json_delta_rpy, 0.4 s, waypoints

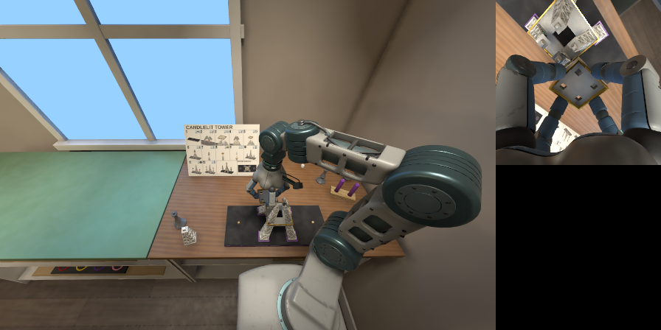R 379 94 236, 0 2 -100, -11 99 2, 53, tips 0 -36 155, 36 0 156, 0 36 157, -35 0 156. Base. Head 0 45. Camera 21 163 754, 71 0 -71, 0 -100 0

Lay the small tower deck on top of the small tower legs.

{"arm": {"position": {"x": -9.5, "y": -56.5, "z": -4.2}, "rotation": {"roll": -0.2, "pitch": 0.5, "yaw": -5.1}, "grip": 0.24, "thumb": {"thumb_x": 0.0, "thumb_y": 34.0, "thumb_z": -17.9}, "index": {"index_x": -51.5, "index_y": 0.0, "index_z": -34.6}, "middle": {"middle_x": 0.0, "middle_y": -51.8, "middle_z": -34.8}, "ring": {"ring_x": 50.5, "ring_y": 0.0, "ring_z": -34.6}}, "base": {"forward": 0.1, "left": 0.0, "turn_left": 0.0}}
